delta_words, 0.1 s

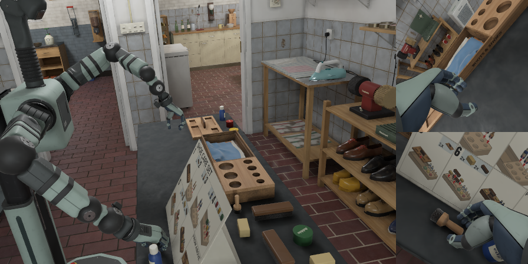R -196 703 794, -4 94 34, 99 1 11, 34, tips 13 16 104, 18 63 105, 3 63 105, -10 63 102. L -151 546 1374, -21 98 -3, -97 -21 -15, 36, tips 13 -15 105, 18 -63 105, 4 -64 105, -11 -64 102. Base. Camera 728, -3 39 92, 100 8 0

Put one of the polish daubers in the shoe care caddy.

R down 5 near 2 tipaway 0 close 1t500500500i500500500m500500500r500500500 L right 0 tipaway 0 open 1t500500500i500500500m500500500r500500500 B500500500
